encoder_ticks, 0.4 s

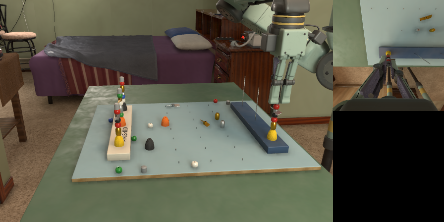R joints 44 114 -58 130 -51 97 -85, 473 155 138, 0 0 -100, 1 -100 0, 9. Torso joints 599. Base. Camera 774 783 355, -7 -93 -37, -100 8 0
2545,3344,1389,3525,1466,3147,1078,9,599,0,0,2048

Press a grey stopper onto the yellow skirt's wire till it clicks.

2544,3337,1374,3537,1453,3136,1081,0,599,0,0,2048
